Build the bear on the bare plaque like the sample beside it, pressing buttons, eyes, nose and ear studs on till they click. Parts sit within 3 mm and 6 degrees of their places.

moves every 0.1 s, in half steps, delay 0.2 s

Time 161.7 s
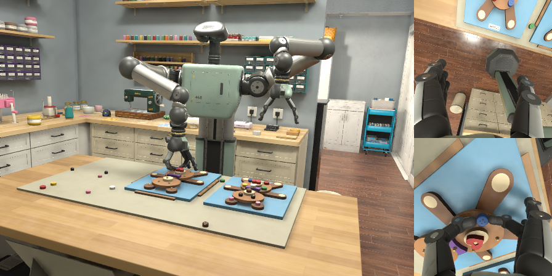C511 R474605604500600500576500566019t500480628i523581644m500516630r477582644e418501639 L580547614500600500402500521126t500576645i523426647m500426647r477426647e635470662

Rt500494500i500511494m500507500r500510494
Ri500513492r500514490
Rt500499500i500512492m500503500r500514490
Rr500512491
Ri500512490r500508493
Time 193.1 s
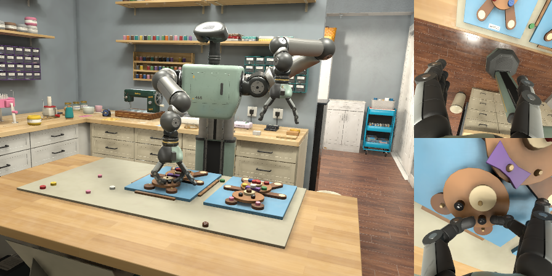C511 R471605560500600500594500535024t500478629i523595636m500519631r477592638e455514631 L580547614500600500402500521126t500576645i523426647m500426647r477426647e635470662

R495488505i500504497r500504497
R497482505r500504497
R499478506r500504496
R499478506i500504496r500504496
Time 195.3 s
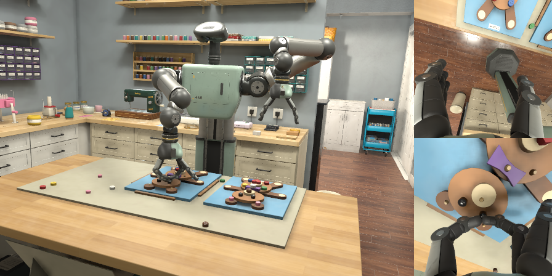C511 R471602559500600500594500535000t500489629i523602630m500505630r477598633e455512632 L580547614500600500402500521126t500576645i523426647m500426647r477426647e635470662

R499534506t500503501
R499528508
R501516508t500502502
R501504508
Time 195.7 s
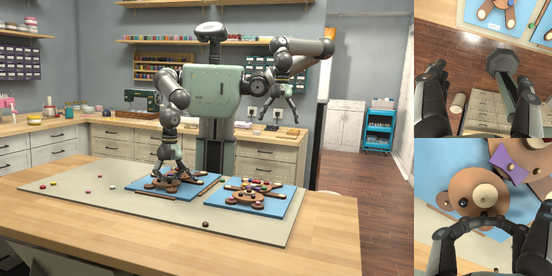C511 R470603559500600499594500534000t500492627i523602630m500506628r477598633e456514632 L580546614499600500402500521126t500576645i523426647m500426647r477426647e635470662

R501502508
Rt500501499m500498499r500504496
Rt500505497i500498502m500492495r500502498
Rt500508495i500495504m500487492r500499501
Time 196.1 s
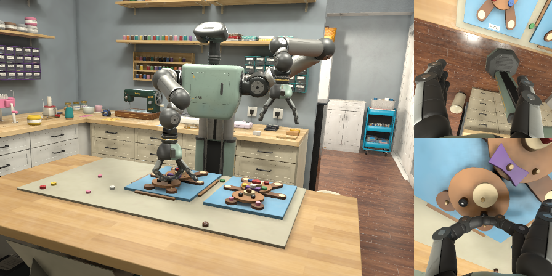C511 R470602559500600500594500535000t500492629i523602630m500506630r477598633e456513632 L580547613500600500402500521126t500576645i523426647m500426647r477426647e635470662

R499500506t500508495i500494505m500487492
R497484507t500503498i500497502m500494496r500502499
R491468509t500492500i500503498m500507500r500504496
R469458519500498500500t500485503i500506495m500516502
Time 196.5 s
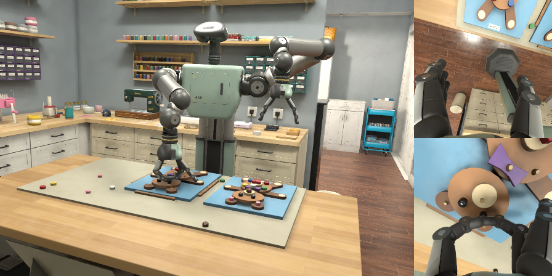C511 R471602560500600500594500535000t500492627i523597634m500504629r477596635e455512632 L580547614500600500402500521126t500576645i523426647m500426647r477426647e635470662

R442460533500496500500t500485503i500506495m500516502r500507494
R416468544500494500500t500490501r500508493e386452520
R403482552500494500500
R397492553500492500500r500502498
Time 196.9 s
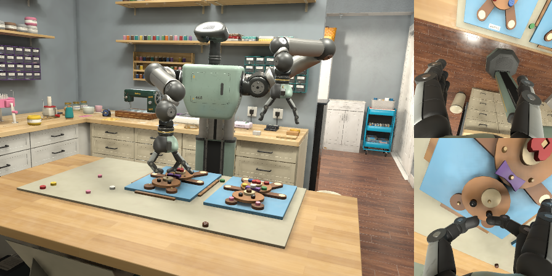C511 R464595563500600500593500536016t500482629i523601630m500516630r477597634e443505632 L580547614499600500402499521126t500576645i523426647m500426647r477426647e635470662

R399498550500490500500
R397500553500490500500
R397498553502490500500r500502498
R395498553502490500500
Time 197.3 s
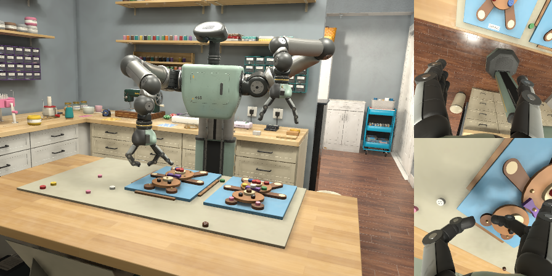C511 R442593573500600499591501542026t500477629i523602629m500521631r477601630e418499640 L580546614500600500402500521126t500576645i523426647m500426647r477426647e635470662

R397500553500490500500
R397502551500492500500e437494552
R399506550500492500500e447494549
R406518547500494500500
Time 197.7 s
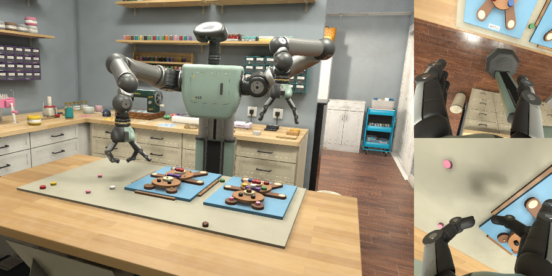C511 R417593585500600500587500549027t500477629i523602629m500521631r477600631e396497655 L580546614499600500402499521126t500576645i523426647m500426647r477426647e635470662

R421532539500496500500
R445548527
R472556515
R491548505
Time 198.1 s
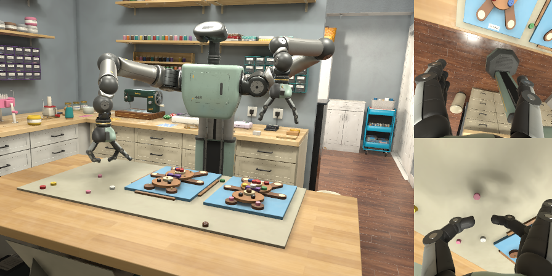C511 R399597593500600500585500553027t500477629i523602629m500521631r477601631e388498662 L580546614500600500402500521126t500576645i523426647m500426647r477426647e635470662

R498534502
R502516502
hold
hold
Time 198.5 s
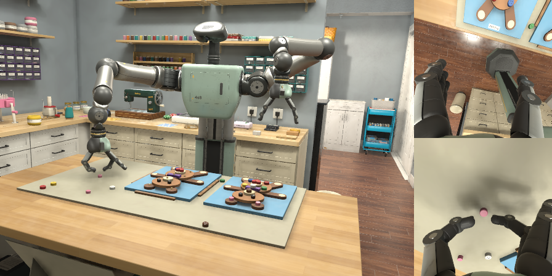C511 R395608595500600500585500553027t500477629i523602629m500521631r477601631e387504662 L580547614500600500402500521126t500576645i523426647m500426647r477426647e635470662

hold
R500500502
hold
hold
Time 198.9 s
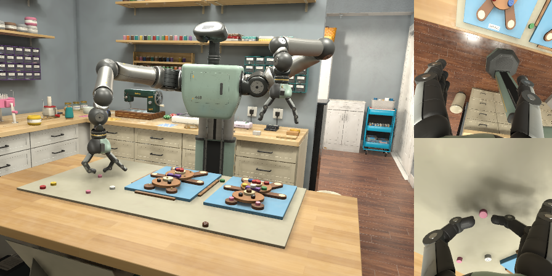C511 R395608595500600500585500553027t500477629i523602629m500521631r477601631e387504662 L580546614500600500402500521126t500576645i523426647m500426647r477426647e635470662

R502500500
hold
hold
hold
R500498502
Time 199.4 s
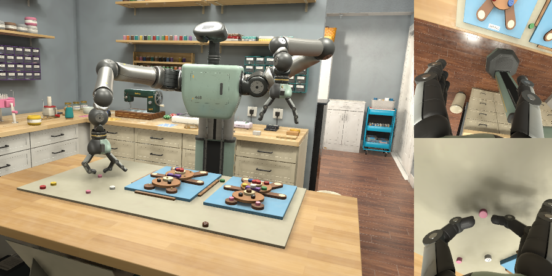C511 R396609595500600500585500553027t500477629i523602629m500521631r477601631e387504662 L580546614500600500402500521126t500576645i523426647m500426647r477426647e635470662

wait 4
R501506504
R501512504
R501514504
R500512502e501520496
R500512502
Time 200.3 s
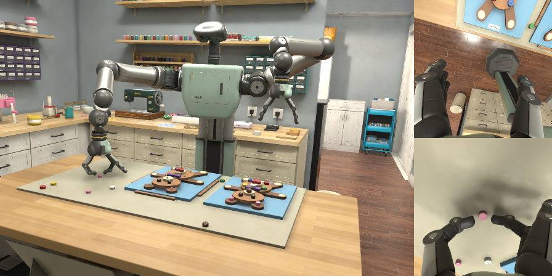C511 R396611595500600500585500553027t500477629i523602629m500521631r477601631e387505662 L580546614500600500402500521126t500576645i523426647m500426647r477426647e635470662

R499510504
R498504502
R500504502
hold
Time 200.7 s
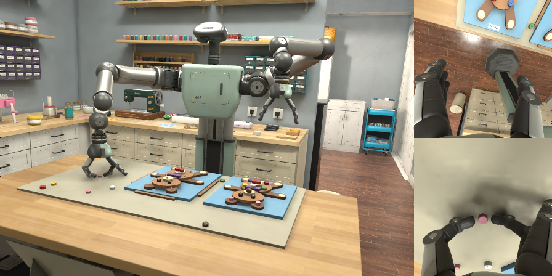C511 R396613595500600500585500553027t500477629i523602629m500521631r477601631e387508662 L580546614500600500402500521126t500576645i523426647m500426647r477426647e635470662

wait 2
Rt500503500m500497500r500502498
Rt500505500m500495500
hold
Rm500495500
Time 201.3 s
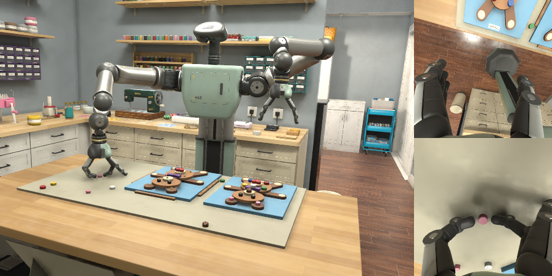C511 R396613595500600500585500553024t500479629i523602629m500520630r477601631e387508661 L580547614500600500402500521126t500576645i523426647m500426647r477426647e635470662

Rt500503500m500495500
hold
Rt500503500m500495500
Rt500499500m500500501
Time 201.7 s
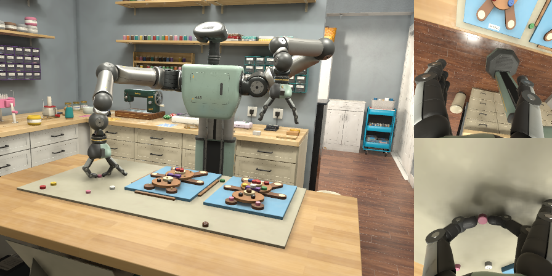C511 R396613595500600500585500553016t500481629i523602629m500515630r477601631e387508661 L580546614500600500402500521126t500576645i523426647m500426647r477426647e635470662

R501502504t500502498i500499501m500495497r500501499
Rt500506496i500496503m500490494r500498502
Rt500509495i500493506m500486492r500495504
Rt500508496i500493506m500488493r500492506
Rt500509497m500487494r500492506
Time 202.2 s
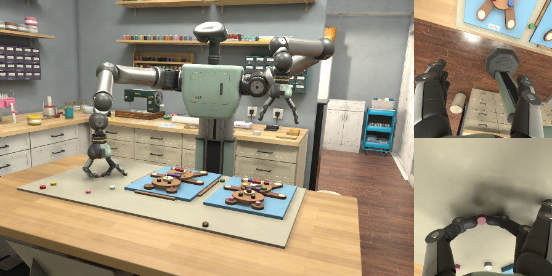C511 R396613595500600500585500553012t500482628i523601631m500512629r477600632e387508661 L580547614500600500402500521126t500576645i523426647m500426647r477426647e635470662

Ri500493506r500494505
Ri500492506r500494505
Rt500508496i500492506m500486492r500494505
Rr500492506
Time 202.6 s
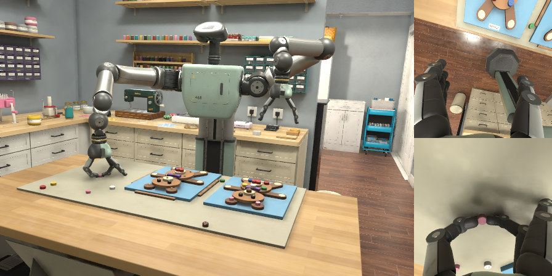C511 R396613595501600501585499553011t500484628i523598634m500512630r477597634e387508661 L580546614500600500402500521126t500576645i523426647m500426647r477426647e635470662

Ri500506494r500507494
Ri500508493r500508493
Ri500508493
Ri500502499r500506494
Ri500499501r500501499
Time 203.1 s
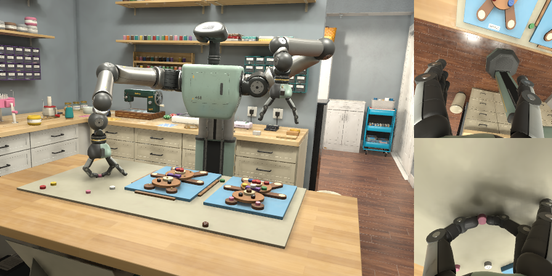C511 R396613595501600501585499553011t500484628i523602629m500512630r477602630e387508661 L580547614500600500402500521126t500576645i523426647m500426647r477426647e635470662

Rr500499501
hold
hold
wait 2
R500480502
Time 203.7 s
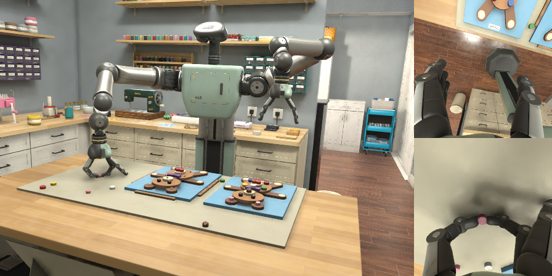C511 R396613595500600500585500553011t500484628i523603629m500512630r477603629e387508661 L580546614500600500402500521126t500576645i523426647m500426647r477426647e635470662

R506460499500498500500
R528446485500488500500
R556448469500474500500
R582462453500454502500
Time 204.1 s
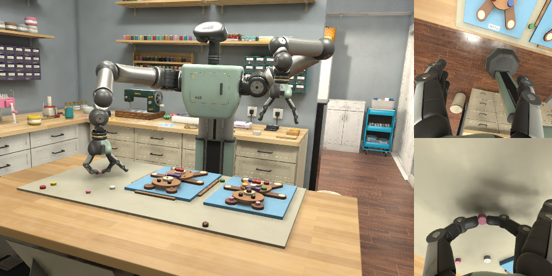C511 R398607594500600500583500556011t500484628i523603629m500512630r477603629e388505661 L579546614500600500402500521126t500576645i523426647m500426647r477426647e635470662

R594480443500436502500
R596492442500426500500
R591498445500424500500
R585500450498424500500e587492446
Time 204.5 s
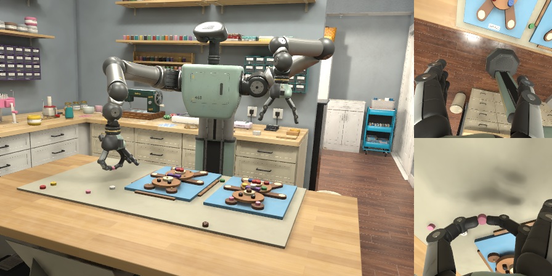C511 R415601583500600500557500582011t500484628i523603629m500512630r477603629e397501652 L580547614500600500402500521126t500576645i523426647m500426647r477426647e635470662

R583498451498426500500e591502449
R587498448498424500500e596516453
R587502448498428500500e604528455
R578504453498440500500e598534465
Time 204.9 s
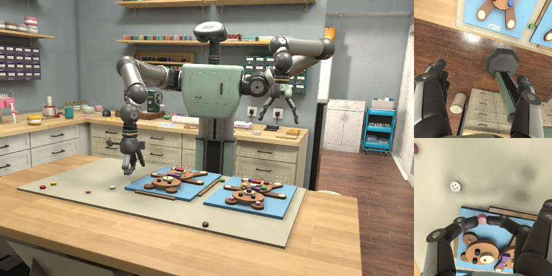C511 R434601571500600500503500600011t500484628i523603629m500512630r477603629e415500641 L580546614500600500402500521126t500576645i523426647m500426647r477426647e635470662

R567506461500454500500
R545514475500468500500
R524516486498480500500e547534489
R508510497498490500500
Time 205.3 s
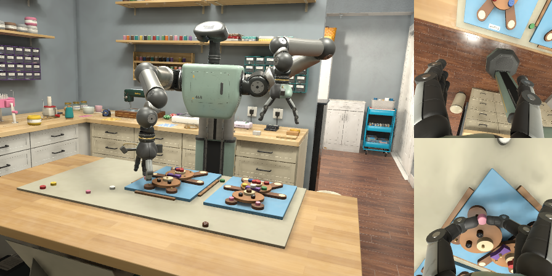C511 R451603561499600501462499592011t500484628i523603629m500512630r477603629e437506633 L580547614500600500402500521126t500576645i523426647m500426647r477426647e635470662

hold
hold
hold
hold
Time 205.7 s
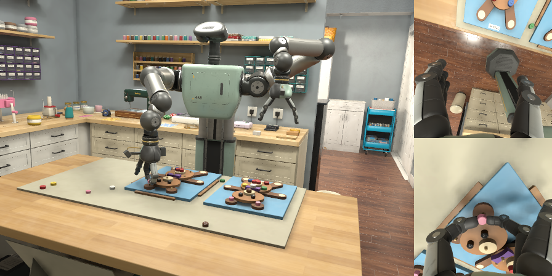C511 R453605560499600500456500590011t500484628i523603629m500512630r477603629e443510632 L580546614500600500402500521126t500576645i523426647m500426647r477426647e635470662

hold
R497498505
R495496507
hold
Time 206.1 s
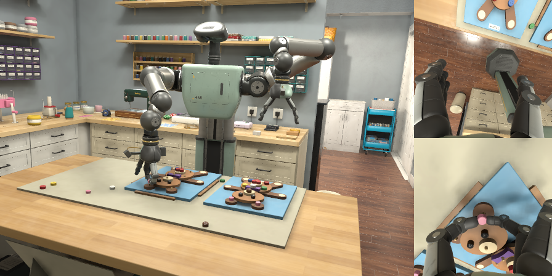C511 R453605560499600500456500590011t500484628i523603629m500512630r477603629e442510632 L580547614500600500402500521126t500576645i523426647m500426647r477426647e635470662

hold
hold
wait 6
R499502504
R499504506
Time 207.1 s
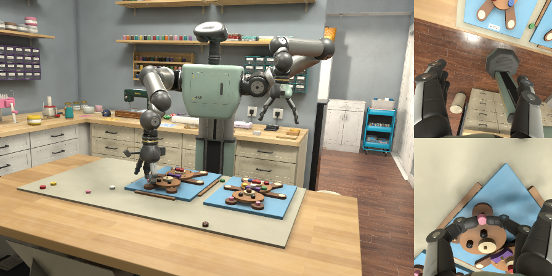C511 R452605560499600500456500590011t500484628i523603629m500512630r477603629e442510632 L580547614500600500402500521126t500576645i523426647m500426647r477426647e635470662

R499504506
R499502504
R499504504
R499506504
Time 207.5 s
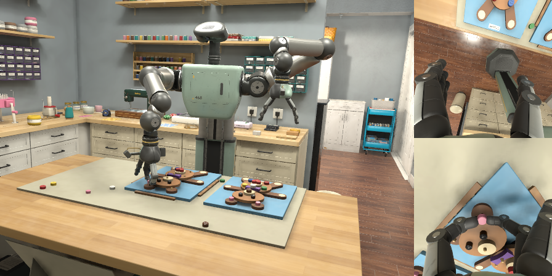C511 R452606560499600500456500590011t500484628i523603629m500512630r477603629e441510632 L580547614500600500402500521126t500576645i523426647m500426647r477426647e635470662

R499506504
R499504504
R499502504
hold
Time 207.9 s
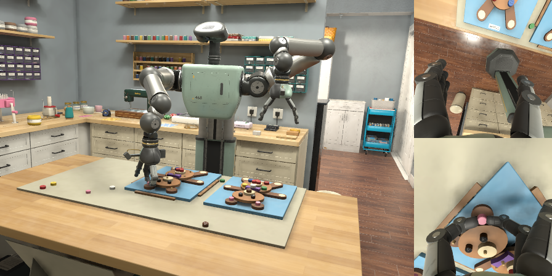C511 R452607560499600500456500590011t500484628i523603629m500512630r477603629e442511632 L580547614500600500402500521126t500576645i523426647m500426647r477426647e635470662

hold
Rt500506497m500488494r500499501
Rt500502499m500495498
Rt500499500m500499500r500501500
Rm500501500
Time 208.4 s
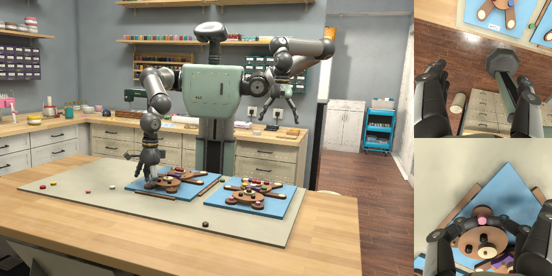C511 R452607560499600500456500590011t500483628i523603629m500512630r477603629e442511632 L580547614500600500402500521126t500576645i523426647m500426647r477426647e635470662

Rt500499500
Rm500501500
Rt500497500m500502500
Rt500495500m500506500
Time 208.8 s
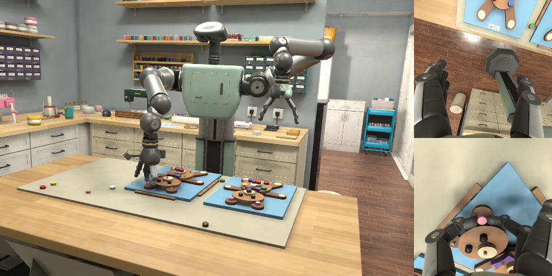C511 R452607560499600500456500590015t500482628i523603629m500514630r477602629e442511632 L580547614500600500402500521126t500576645i523426647m500426647r477426647e635470662

Rt500494500m500507499
Rt500497501m500504500
Rt500500501
hold
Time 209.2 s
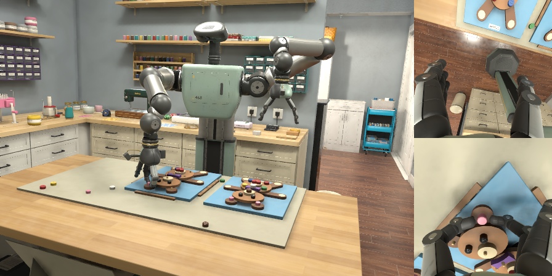C511 R452608560499600500456500590025t500477628i523603629m500519630r477602629e442511632 L580547614500600500402500521126t500576645i523426647m500426647r477426647e635470662

R498494502
R498488502
R499482504
R499480504
R499480504
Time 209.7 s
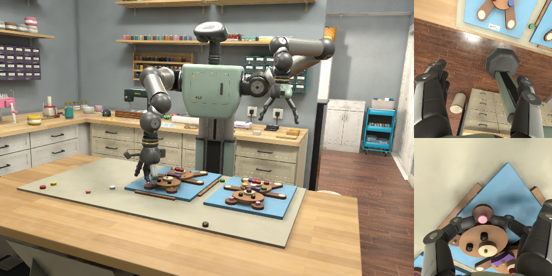C511 R453606560499600500456500590025t500478629i523603629m500520630r477602629e442510632 L580547614500600500402500521126t500576645i523426647m500426647r477426647e635470662

R499486504
hold
hold
Rt500502500m500499500
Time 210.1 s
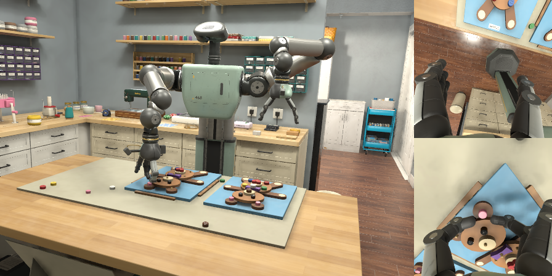C511 R453603560499600500456500590024t500478629i523603629m500520630r477602629e442509632 L580547614500600500402500521126t500576645i523426647m500426647r477426647e635470662

Rt500506500m500495500
R498498502
Rm500495500
R499500504t500503500m500495500
Rt500503500m500495500
R499502504t500503500m500495500
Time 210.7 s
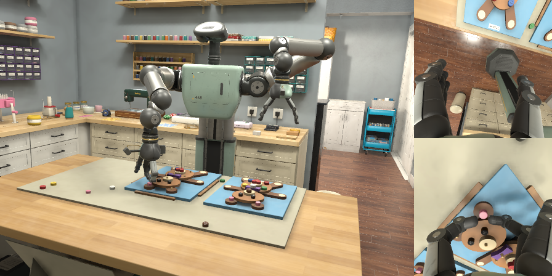C511 R452603560499600500456500590015t500483629i523603629m500516630r477602629e442509632 L580547614500600500402500521126t500576645i523426647m500426647r477426647e635470662

Rt500504499m500495500
R499502506t500504499m500495500
R499506506t500504499m500495500
R499516504t500504500m500495500
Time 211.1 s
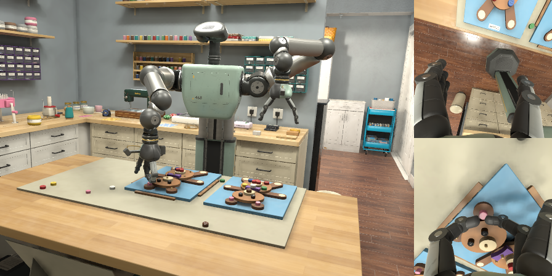C511 R453604560499600500456500590005t500486629i523603629m500509630r477602629e442509632 L580547614500600500402500521126t500576645i523426647m500426647r477426647e635470662

R498522502t500504500m500497500
R499526504t500503501
R499532506t500503501
R497530507
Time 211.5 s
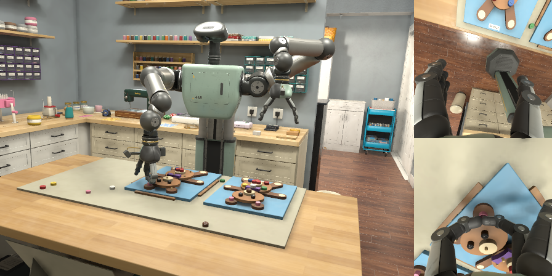C511 R453605560499600500456500590000t500490628i523603629m500504629r477602629e443511632 L580546614500600500402500521126t500576645i523426647m500426647r477426647e635470662

R497528507
R497516507
R497504509
R497502507
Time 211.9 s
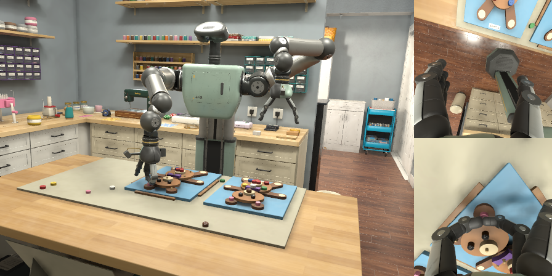C511 R453606559499600499456501590000t500492627i523603629m500506628r477602629e444512632 L580547614499600500402499521126t500576645i523426647m500426647r477426647e635470662

Rt500500501m500499500r500499500
Rt500504498i500497502m500493497r500498502
Rt500507496i500494505m500488493r500495504
R497502507t500508495i500494505m500487492r500496503
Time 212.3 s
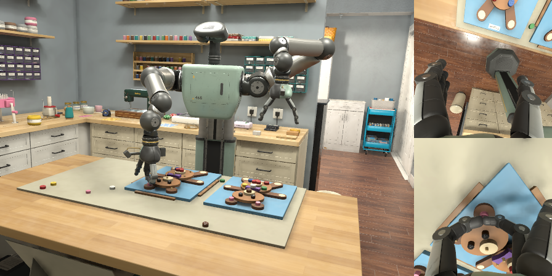C511 R453605559499600500456500590000t500492628i523603629m500506630r477602630e443511632 L580547614500600500402500521126t500576645i523426647m500426647r477426647e635470662

R497488507t500502497i500497502m500495495r500498502
R497472507t500492500i500502498m500508500r500503497
R499450504t500485503i500505495m500517502r500506495
R499440506500500498500t500485502i500506495m500517502
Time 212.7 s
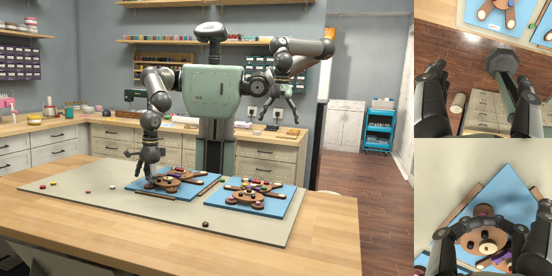C511 R452605560499600500456500590000t500492628i523597634m500504629r477597634e442510632 L580547614500600500402500521126t500576645i523426647m500426647r477426647e635470662

R499444506
R499456506i500502499
R499476504
hold
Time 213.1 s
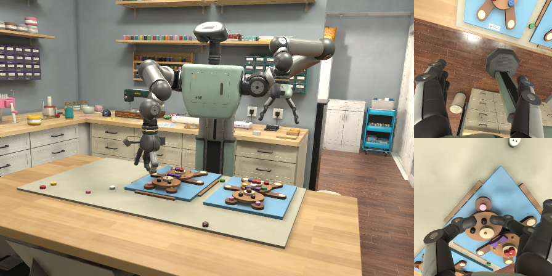C511 R452594560500600500456500590024t500479629i523603629m500520630r477603629e440503633 L580546614500600500402500521126t500576645i523426647m500426647r477426647e635470662

hold
hold
R499498504
B501501505
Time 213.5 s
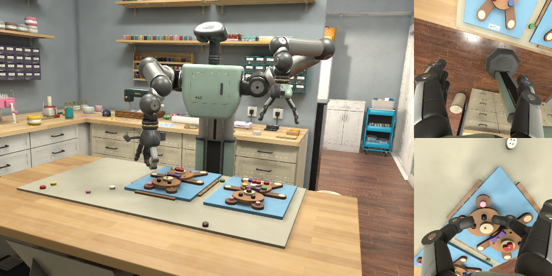C511 R452591560500600500456500590029t500476629i523603629m500522630r477603629e441501633 L580547614500600500402500521126t500576645i523426647m500426647r477426647e635470662

B503501513
B504502522
B506504531
B508505540
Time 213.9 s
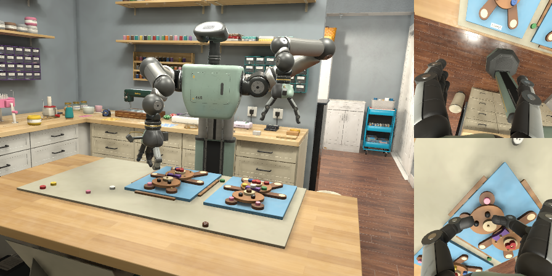C511 R457590558500600500453500588029t500476629i523603629m500522630r477603629e443501631 L583546615500600500402500519126t500576645i523426647m500426647r477426647e636470664

B509506548
B510507556
B511508562
B512508567
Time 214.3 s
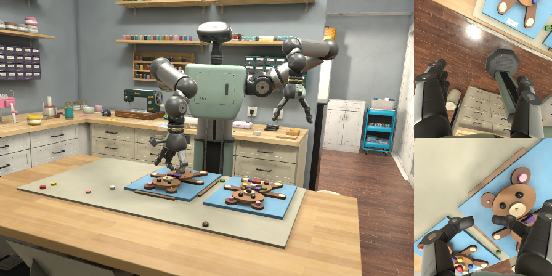C511 R481591548500600500442500582029t500476629i523603629m500522630r477603629e455501620 L598547621500600500400500505126t500576645i523426647m500426647r477426647e644470675

B513509572
B514510576
B515510579
B515510580
